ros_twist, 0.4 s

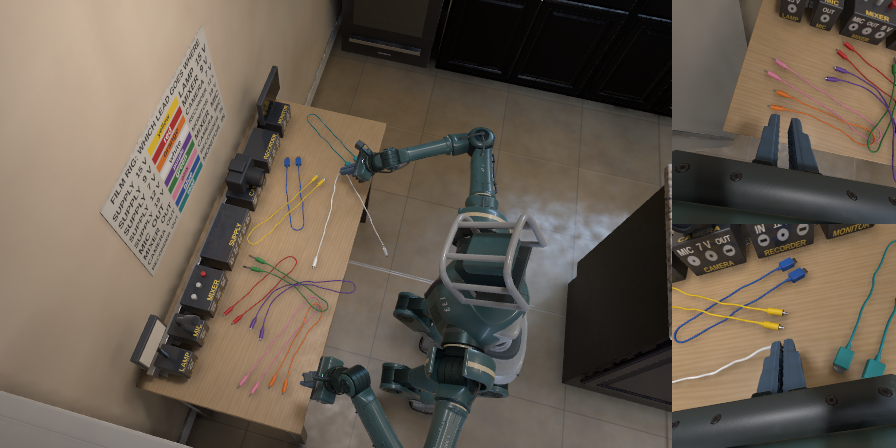R 517 -429 865, 75 -1 -67, -2 -100 0, 2. L 440 328 985, 61 0 -79, 0 -100 0, 12. Base. Camera 322 567 2429, 10 -44 -89, -97 -25 2

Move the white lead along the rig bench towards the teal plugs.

right_twist: {linear: {x: -0.001, y: -0.088, z: -0.137}, angular: {x: -0.01, y: 0.10, z: 0.01}}
right_gripper: {position: 0.000}
left_twist: {linear: {x: 0.000, y: 0.000, z: 0.000}, angular: {x: 0.00, y: 0.00, z: 0.00}}
left_gripper: {position: 0.012}
cmd_vel: {linear: {x: 0.000, y: 0.000}, angular: {z: 0.000}}
